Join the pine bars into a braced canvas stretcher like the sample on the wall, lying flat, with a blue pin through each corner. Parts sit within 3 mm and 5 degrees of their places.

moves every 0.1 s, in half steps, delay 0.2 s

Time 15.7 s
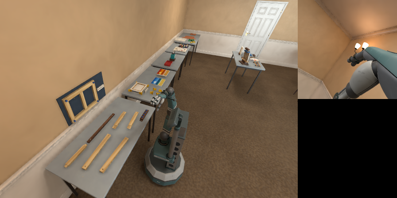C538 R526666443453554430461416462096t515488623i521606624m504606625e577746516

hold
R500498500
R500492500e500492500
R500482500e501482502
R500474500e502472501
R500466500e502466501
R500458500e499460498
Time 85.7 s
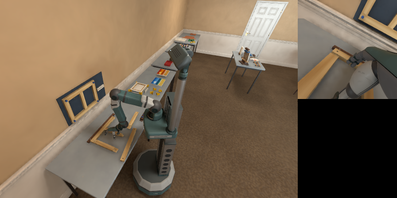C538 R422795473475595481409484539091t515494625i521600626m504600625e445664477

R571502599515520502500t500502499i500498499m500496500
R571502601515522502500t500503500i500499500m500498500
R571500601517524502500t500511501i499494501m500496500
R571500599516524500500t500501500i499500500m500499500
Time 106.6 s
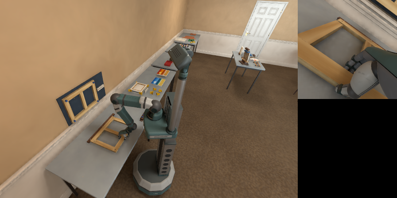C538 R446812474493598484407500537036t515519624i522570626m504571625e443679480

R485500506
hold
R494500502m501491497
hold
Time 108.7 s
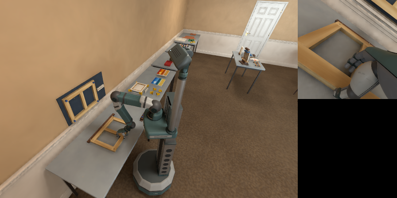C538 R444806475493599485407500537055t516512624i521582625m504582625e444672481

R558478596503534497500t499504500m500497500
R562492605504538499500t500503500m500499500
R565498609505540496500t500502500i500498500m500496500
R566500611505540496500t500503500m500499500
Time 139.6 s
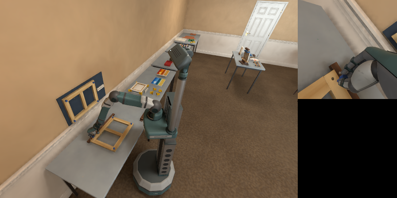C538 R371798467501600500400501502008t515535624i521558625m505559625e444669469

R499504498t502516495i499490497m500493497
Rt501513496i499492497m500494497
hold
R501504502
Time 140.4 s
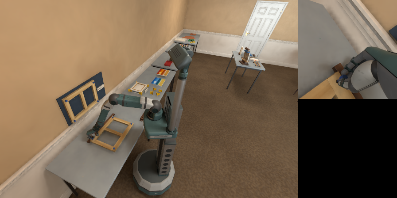C538 R371803466500600500400500501009t516534624i521558625m504559625e443673469

hold
R500500500
R500500500
hold
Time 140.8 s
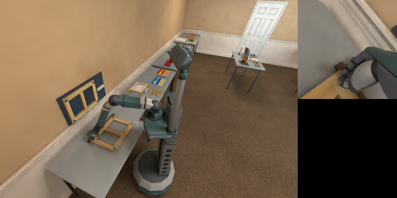C538 R371805466500600500400500501009t516534624i521558625m504559625e442675469

R500504500
R500512500
R500514500t500507498i500496499m500497499
Rt500499500i500499500m500499500
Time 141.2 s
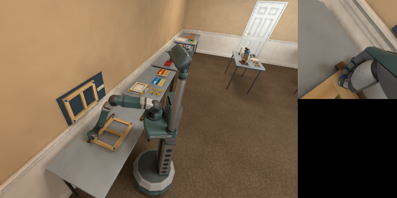C538 R371806466500600500400500501009t516534624i521558625m504559625e442676469

Rt500498500i500502500m500502500
Rt500496500i500504500m500504500
Rt500493500i500509500m500508500
Rm500507500
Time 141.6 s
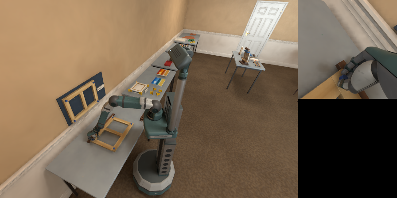C538 R371807466500600500400500501014t515531624i521561625m504561625e442677469

Ri500504500
Rt500499500i500501500
hold
hold
R500488500
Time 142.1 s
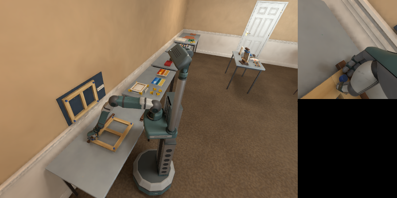C538 R371807466500600500400500501027t515526625i521568625m504568625e442677469

R500464500
R504444501t500497500i500503500m500503500
R511432501
R525432501t500495500i500505500m500505500
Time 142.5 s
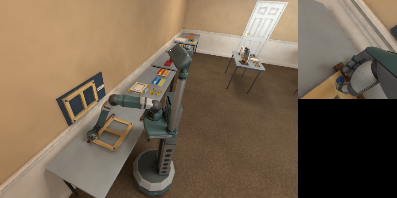C538 R371800466500600500400500501028t515525625i521568625m504569625e443671469

R544438500
R564450499t500495500i500505500m500505500
R581460501
R585470501t500496500i500504500m500503500
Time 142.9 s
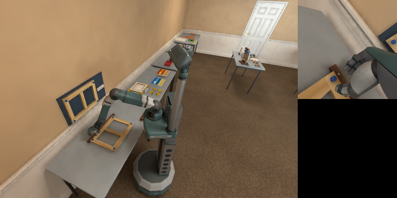C538 R380787466499600500400499501038t515520625i521574625m504574625e448656469

R575476500499500498500i500502500
R552486500
R525494499
hold
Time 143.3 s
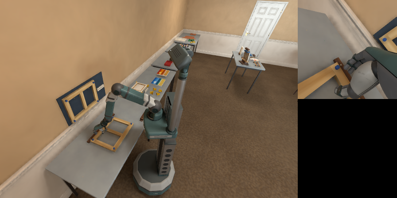C538 R395782466500600500400500502045t515517625i521577625m504577625e452646469

hold
hold
R498500501500500500500
hold
hold
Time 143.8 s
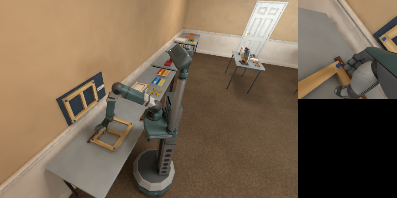C538 R396782466500600500400500502045t515516625i521577625m504577625e452646469

hold
hold
hold
hold
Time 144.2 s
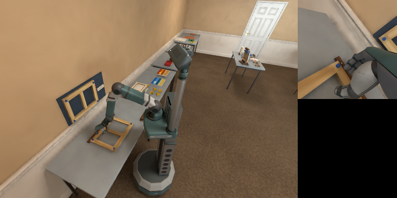C538 R396782466500600500400500502045t515516625i521577625m504577625e452646469

hold
hold
hold
hold
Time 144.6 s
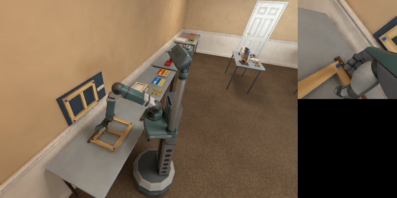C538 R395782466500600500400500502045t515516625i521577625m504577625e452646469

done
